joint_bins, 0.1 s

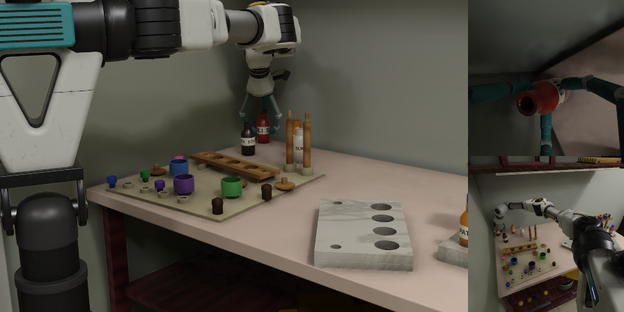R joints 85 60 -98 38 -85 50 12, 708 -685 49, 42 -22 -88, -74 49 -47, 44, tips 0 -29 200, 24 14 200, -24 14 200. Torso joints 373. Base. Camera -1045 15 467, 91 -31 -26, -33 -94 -3

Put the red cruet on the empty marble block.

128 128 128 128 128 128 128 38 128 128 128 128 128 128 128 128 128 128 128 128 128
